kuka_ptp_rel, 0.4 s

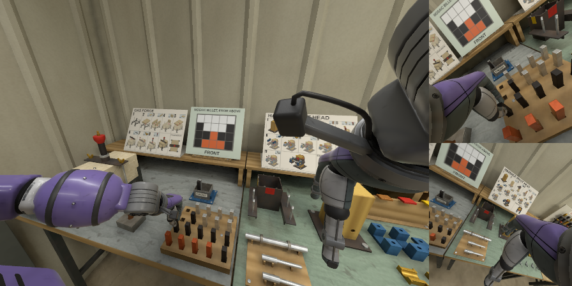R joints 151 29 -82 125 -92 97 -84, 409 -17 1103, 0 0 -100, 100 0 0, 96, tips 15 -12 123, 21 106 124, 4 106 125, -13 107 122. L joints -30 95 40 127 39 -56 77, 461 358 838, 3 1 -100, -96 -28 -4, 1, tips 15 -36 124, 17 -59 125, 7 -44 71, -10 -41 63. Torso joints 360. Base. Camera 188 46 1280, 82 46 -34, 49 -87 0

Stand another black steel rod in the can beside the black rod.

R: PTP_REL {A1 -0.04, A2 0.01, A3 -0.03, A4 -0.05, A5 -0.05, A6 -0.03, A7 -0.06}
L: PTP_REL {A1 7.73, A2 -1.63, A3 4.38, A4 1.06, A5 10.65, A6 -7.03, A7 -8.62}
L: GRIP(0.0)
L: SET_index({index_x 0.7, index_y 0.9, index_z -0.3})
L: SET_middle({middle_x 0.0, middle_y -0.2, middle_z -4.0})
L: SET_ring({ring_x 0.0, ring_y -0.1, ring_z -3.2})
